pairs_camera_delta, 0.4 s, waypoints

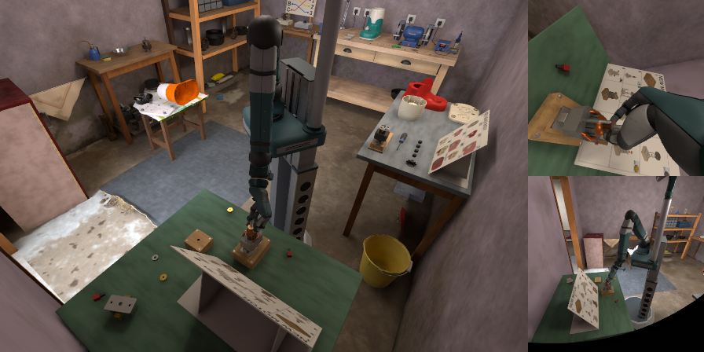R -42 171 905, -48 80 36, 51 59 -63, 7, tips 15 32 124, 17 62 125, 7 45 63. Base. Camera 883, 2 -75 -67

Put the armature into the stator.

position x=+0 y=+13 z=+12 rotation rx=+0.1 ry=+0.0 rz=+0.0 grip=-7 thumb thumb_x=+1 thumb_y=+13 thumb_z=-4 index index_x=+1 index_y=-13 index_z=-4 middle middle_x=+0 middle_y=+0 middle_z=+0 | base forward=+0 left=+0 turn_left=+0.0
